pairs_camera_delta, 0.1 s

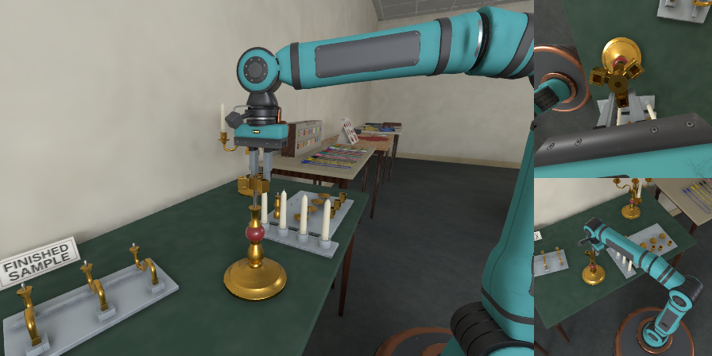R -14 -1 563, -1 96 28, -92 -12 37, 19. Base. Camera 411, 1 -96 -28

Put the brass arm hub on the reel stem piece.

position x=-1 y=+6 z=+2 rotation rx=-0.1 ry=+0.0 rz=+0.1 grip=-19
